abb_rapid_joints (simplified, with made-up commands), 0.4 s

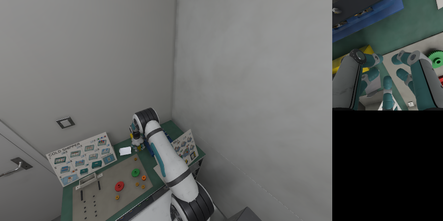R joints 0 59 83 2 38 -104, 665 8 141, 1 2 -100, -22 97 2, 37, tips 0 -27 146, 24 -8 146, 15 21 146, -15 21 146, -24 -8 146. Torso joints 872. Base. Camera 17 139 1033, 67 -44 -60, -55 -83 0
MoveAbsJ [-0.3,58.8,83.3,1.7,37.5,-103.9], v10, fine, tool0;
g_MoveTo 36.6;
Set_thumb [0.0,-27.4,146.5];
Set_index [24.4,-7.8,146.0];
Set_middle [15.2,21.0,146.3];
Set_ring [-15.1,20.8,146.4];
Set_little [-24.4,-7.8,146.4];
Set_torso [872.2];
Set_base [0.0,0.0,0.0];

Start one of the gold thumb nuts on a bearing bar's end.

MoveAbsJ [-3.0,63.3,81.2,1.5,35.3,-103.5], v150, fine, tool0;
g_MoveTo 38.1;
Set_thumb [0.0,-28.0,146.2];
Set_index [25.5,-8.3,146.3];
Set_middle [15.8,22.1,146.7];
Set_ring [-15.8,22.0,146.8];
Set_little [-25.6,-8.3,146.8];
Set_base [0.0,0.1,0.0];
